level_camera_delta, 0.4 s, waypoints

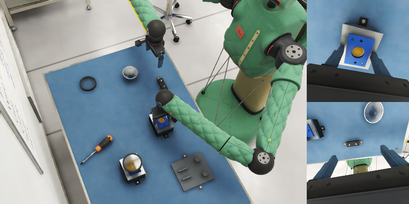R 78 1518 1134, 0 100 0, -49 0 87, 110. L 126 1697 875, 0 100 0, -91 0 -41, 67. Base. Camera 1766, 4 87 50, 100 -5 0

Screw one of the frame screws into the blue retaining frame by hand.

R514539494500480500463 L513465478500500500500 B500500500
